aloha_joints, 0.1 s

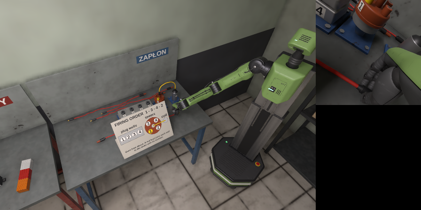R joints 17 34 64 -92 97, 421 -535 35, -1 7 -100, -37 -93 -6, 10, tips 13 33 124, 24 57 126, 7 58 125, -10 43 56. Torso joints 839. Base. Camera 1273 141 1348, -46 -48 -75, -72 70 -1
[0.299, 0.602, 1.122, -1.610, 1.696, 0.10, 0.013, 0.033, 0.124, 0.024, 0.057, 0.126, 0.007, 0.058, 0.125, -0.010, 0.043, 0.056, 0.839, 0.000, 0.000, 0.000]

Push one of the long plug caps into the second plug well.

[0.333, 0.575, 1.069, -1.579, 1.703, 0.00, 0.017, 0.053, 0.118, 0.022, 0.047, 0.122, 0.006, 0.051, 0.122, -0.010, 0.043, 0.056, 0.839, 0.000, 0.000, 0.000]
